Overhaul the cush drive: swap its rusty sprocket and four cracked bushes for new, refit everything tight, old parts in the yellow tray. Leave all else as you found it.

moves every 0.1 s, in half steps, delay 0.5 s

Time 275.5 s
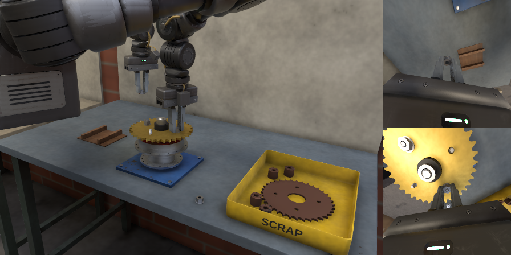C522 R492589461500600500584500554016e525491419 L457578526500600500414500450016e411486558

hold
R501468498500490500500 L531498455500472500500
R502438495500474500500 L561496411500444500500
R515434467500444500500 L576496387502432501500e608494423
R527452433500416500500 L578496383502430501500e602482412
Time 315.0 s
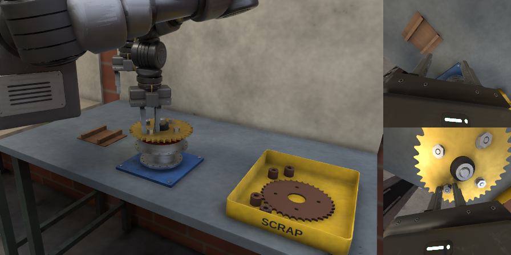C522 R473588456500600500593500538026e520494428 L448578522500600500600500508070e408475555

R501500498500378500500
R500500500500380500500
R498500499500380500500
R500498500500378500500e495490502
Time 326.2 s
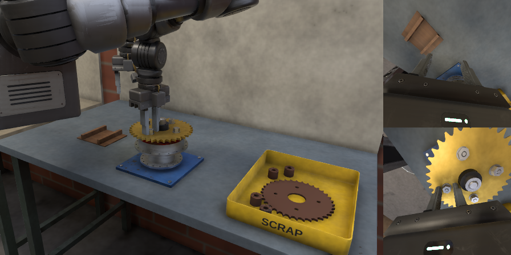C522 R473589456500600500565500576028e520494428 L448578522500600500600500508070e408475555

R608506423e546494372
R606504424498500499509e531486374
R603502425e525498373
R602504427500500500506e517510376
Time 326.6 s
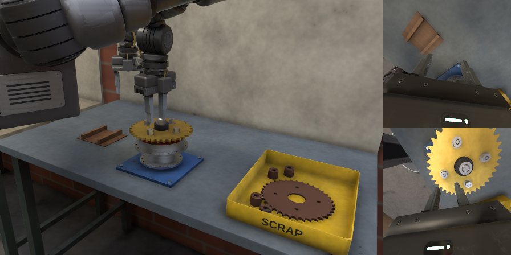C522 R480577451500600500565500576042e524485417 L447578522500600500600500508070e408475555

R589506437e510514397
R567504451
R535500474
hold
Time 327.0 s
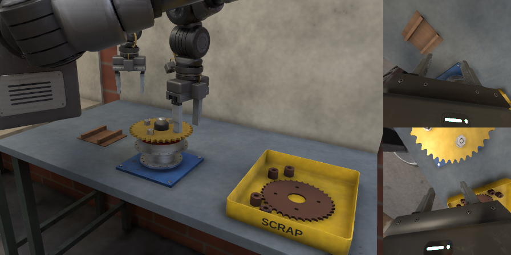C522 R502577435500600500565500576064e534483390 L448578521500600500600500508070e408475555

hold
hold
hold
hold
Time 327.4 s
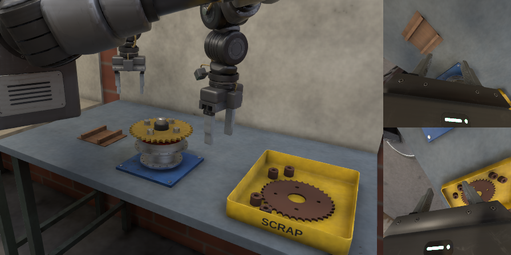C522 R520578422499600501565500576070e536485368 L448578521500600500600500508070e408475555

hold
hold
hold
hold
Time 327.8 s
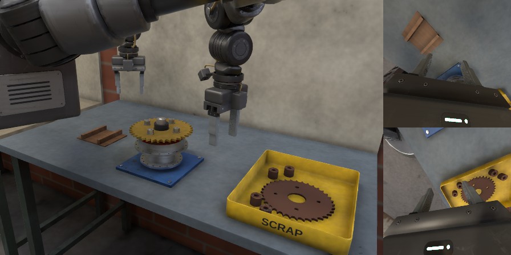C522 R521578421500600500565500576070e536486366 L447578522500600500600500508070e408475555

hold
hold
R500500500
hold
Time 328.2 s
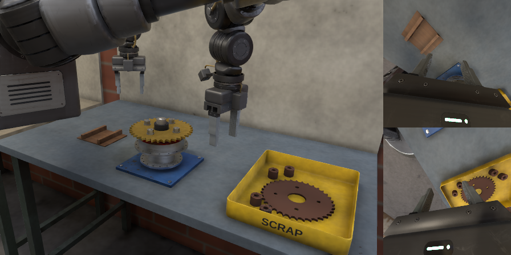C522 R521578421500600500565500576070e536486367 L448578521500600500600500508070e408475555

hold
hold
hold
hold
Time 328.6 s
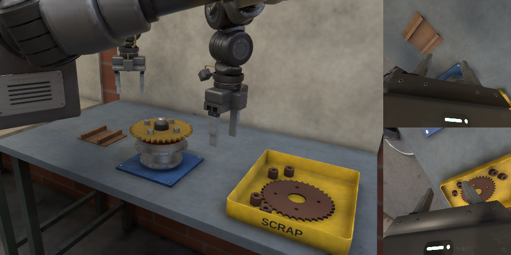C522 R521578421500600500565500576070e536486367 L448578521500600500600500508070e408475555

hold
hold
hold
hold
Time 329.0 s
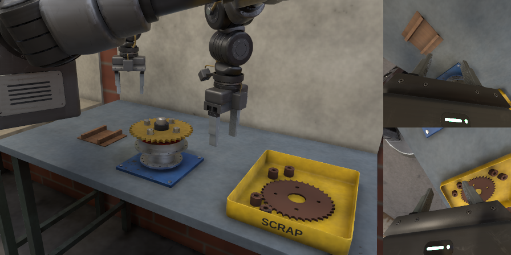C522 R521578421500600500565500576070e536486367 L448578522500600500600500508070e408475555

done
